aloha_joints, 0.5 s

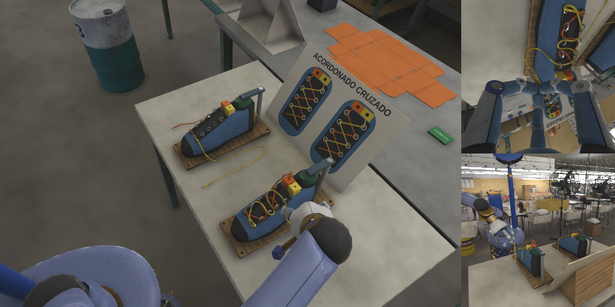R joints 71 56 84 91 -34 56 -59, 598 -84 183, 37 43 -82, 28 79 54, 0, tips 0 -9 132, 9 5 133, -4 2 133. Torso joints 453. Base. Camera 279 -277 856, 31 53 -79, 86 -50 0
[1.243, 0.972, 1.466, 1.589, -0.586, 0.980, -1.024, 0.00, 0.000, -0.009, 0.132, 0.009, 0.005, 0.133, -0.004, 0.002, 0.133, 0.453, 0.000, 0.000, 0.000]

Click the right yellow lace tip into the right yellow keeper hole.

[1.327, 1.393, 1.689, 1.771, -0.600, 0.566, -1.398, 0.00, 0.000, -0.007, 0.131, 0.005, 0.003, 0.130, 0.001, -0.001, 0.129, 0.452, 0.000, 0.000, 0.000]
